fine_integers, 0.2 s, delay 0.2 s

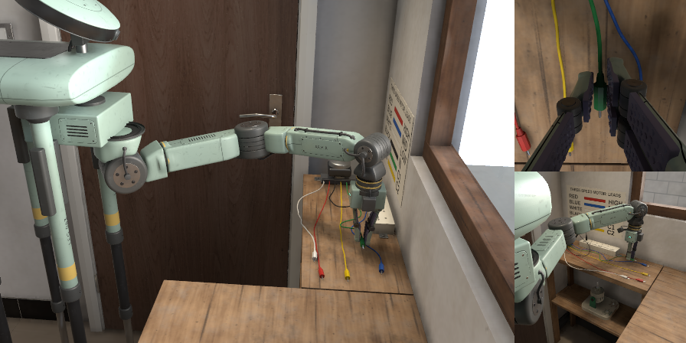R 860 23 58, 0 5 -100, 100 9 0, 12. Base. Camera 777 -1150 769, -15 89 -42, 99 17 1
86005,2281,5818,-20961,-22926,-502,1164,0,0,0

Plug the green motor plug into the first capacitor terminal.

87072,7572,9259,-18973,-21551,-4124,0,12,6,1
